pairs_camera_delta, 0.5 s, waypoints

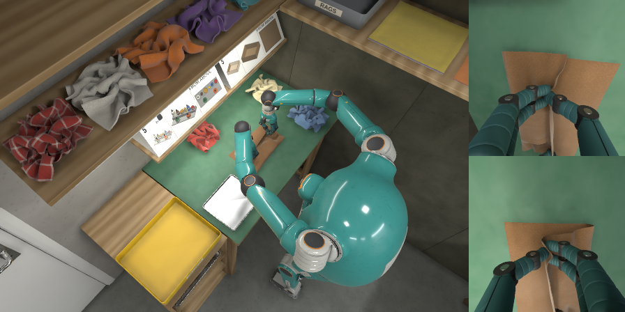R 175 -130 1699, 8 58 81, 78 47 -41, 0, tips 0 -5 142, 12 6 145, -12 6 145. L 77 -1 1620, 19 50 85, -77 -46 44, 0, tips 0 4 143, 12 -2 144, -12 -6 145. Base. Camera 1422, 1 -51 -86

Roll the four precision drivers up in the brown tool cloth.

R: position x=+17 y=+5 z=-3 rotation rx=-4.5 ry=+4.8 rz=-3.0 thumb thumb_x=+0 thumb_y=+12 thumb_z=-7 index index_x=+0 index_y=-12 index_z=-5 middle middle_x=+0 middle_y=-10 middle_z=-4 | L: position x=+7 y=+5 z=-3 rotation rx=-4.3 ry=+1.7 rz=-0.4 thumb thumb_x=+0 thumb_y=-13 thumb_z=-7 index index_x=+0 index_y=+8 index_z=-4 middle middle_x=+0 middle_y=+12 middle_z=-6 | base forward=+0 left=+0 turn_left=+0.0
